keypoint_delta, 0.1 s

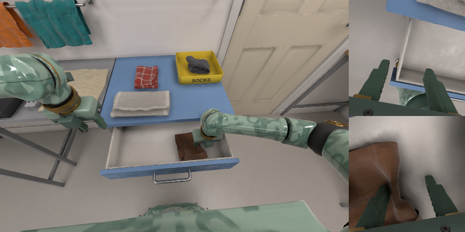R 131 584 251, -2 100 6, 99 1 12, 53. L -258 367 217, 0 100 8, 100 -1 9, 50. Base. Head -5 55. Camera 1282, 0 82 57, 100 0 0

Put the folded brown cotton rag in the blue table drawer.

R500498500505501501496501500 L500500500 B500500500
